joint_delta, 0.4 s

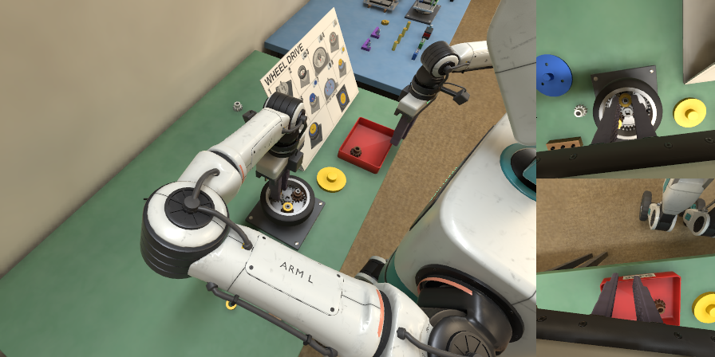R joints 81 80 -85 134 -93 89 -124, 314 -310 64, 0 0 -100, 2 100 0, 28. L joints 109 26 -111 104 -76 75 87, 426 87 92, 0 0 -100, 23 -97 0, 23. Torso joints 336. Base. Camera 159 397 730, 40 -41 -82, -71 -70 0

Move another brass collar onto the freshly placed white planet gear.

L497504501500500497497515 B500500500
